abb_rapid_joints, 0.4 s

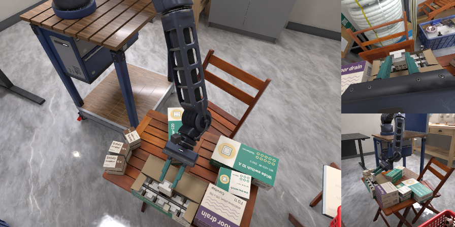R joints -79 74 -17 75 -76 46 -38, 644 686 668, 89 -3 -45, -4 -100 0, 36. Camera 850 795 1331, -55 -27 -79, -45 89 0
MoveAbsJ [-79.2,74.2,-17.5,75.5,-76.4,46.0,-37.7], vmax, fine, tool0;
g_MoveTo 36.0;

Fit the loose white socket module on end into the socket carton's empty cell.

MoveAbsJ [-78.7,74.8,-17.3,75.1,-76.5,45.1,-36.9], vmax, fine, tool0;
g_MoveTo 0.1;
